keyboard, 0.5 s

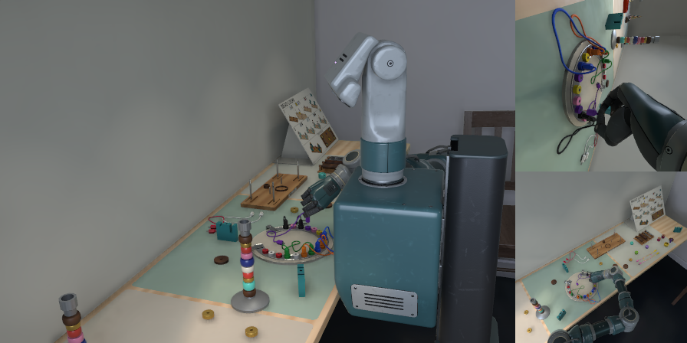R 105 638 1469, -67 66 34, -45 1 -89, 0, tips 17 38 107, 19 50 108, 7 46 61, -10 44 54, -22 43 49. Base. Camera 699, -2 32 95, 100 6 0

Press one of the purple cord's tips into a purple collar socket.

> r3 s1 thumb 0 -1 1 index 0 0 1 middle 0 -2 7 ring 0 -2 6 little 1 -2 5
